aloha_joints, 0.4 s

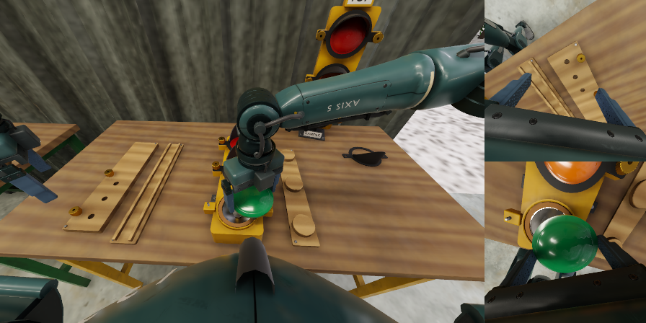R joints 110 17 -102 114 -74 77 61, 334 -7 981, -1 0 -100, 53 -85 0, 103. L joints 107 95 -88 116 97 -107 -20, 317 448 1031, 0 -1 -100, 67 74 -1, 110. Torso joints 375. Base. Head 3 44. Camera 111 4 1307, 72 4 -69, 5 -100 0
[1.860, 1.650, -1.542, 2.020, 1.701, -1.865, -0.341, 1.00, 1.921, 0.297, -1.779, 1.996, -1.289, 1.349, 1.069, 0.94, 0.375, 0.000, 0.000, 0.000, 0.053, 0.767]

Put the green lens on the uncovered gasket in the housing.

[1.861, 1.651, -1.542, 2.020, 1.702, -1.865, -0.342, 1.00, 1.867, 0.178, -1.802, 1.907, -1.336, 1.310, 1.102, 0.91, 0.375, 0.000, 0.000, 0.000, 0.053, 0.765]
